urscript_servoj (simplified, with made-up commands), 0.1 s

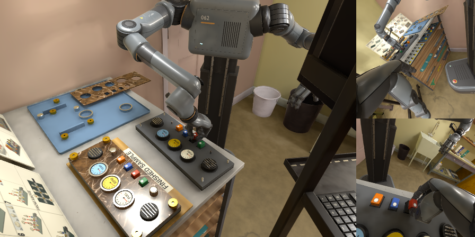R joints 76 38 -83 88 118 -69 -72, 486 -8 935, -4 -13 -99, -63 78 -8, 10, tips 17 32 123, 25 67 125, 6 51 124, -14 42 56. L joints -56 34 51 144 101 -89 -65, 201 400 1002, 0 0 -100, -50 87 0, 96, tips 17 13 122, 29 -106 123, 6 -107 125, -18 -107 121. Torso joints 735. Base. Camera 1168 112 1533, -77 -22 -60, -28 96 1
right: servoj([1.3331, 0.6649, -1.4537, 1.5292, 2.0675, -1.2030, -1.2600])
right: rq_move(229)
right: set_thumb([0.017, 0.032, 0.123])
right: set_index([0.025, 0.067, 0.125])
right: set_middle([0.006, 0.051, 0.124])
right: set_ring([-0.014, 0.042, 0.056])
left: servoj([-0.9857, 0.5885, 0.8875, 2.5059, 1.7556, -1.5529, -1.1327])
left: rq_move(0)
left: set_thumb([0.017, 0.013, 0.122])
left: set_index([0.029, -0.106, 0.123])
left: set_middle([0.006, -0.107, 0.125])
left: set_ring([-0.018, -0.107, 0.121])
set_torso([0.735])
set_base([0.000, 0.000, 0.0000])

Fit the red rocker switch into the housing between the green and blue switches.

right: servoj([1.2955, 0.6778, -1.4304, 1.5196, 2.0861, -1.1917, -1.3155])
right: rq_move(255)
right: set_thumb([0.020, 0.051, 0.116])
right: set_index([0.024, 0.049, 0.119])
right: set_middle([0.006, 0.049, 0.123])
right: set_ring([-0.013, 0.043, 0.056])
left: servoj([-0.9851, 0.5890, 0.8875, 2.5046, 1.7560, -1.5533, -1.1331])
set_base([0.000, 0.000, 0.0002])
